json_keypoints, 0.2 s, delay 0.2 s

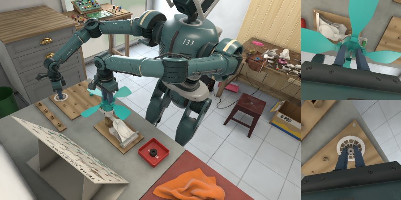R 503 -487 825, 1 0 -100, -42 -91 -1, 18. L 425 -125 987, 0 0 -100, 2 -100 0, 28. Base. Camera 821 459 1615, -58 -47 -67, -68 73 7
{"right": {"points": [501.0, -487.7, 944.7, 510.5, -470.1, 824.9, 494.5, -504.3, 824.5]}, "left": {"points": [425.4, -125.0, 1106.9, 425.3, -149.1, 986.9, 424.5, -101.3, 986.9]}, "base": [0.0, 0.0, 0.000]}

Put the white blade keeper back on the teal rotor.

{"right": {"points": [501.0, -488.0, 947.6, 506.7, -478.2, 827.7, 498.2, -496.4, 827.5]}, "left": {"points": [426.3, -126.1, 1118.9, 426.2, -150.2, 998.9, 425.4, -102.4, 998.8]}}
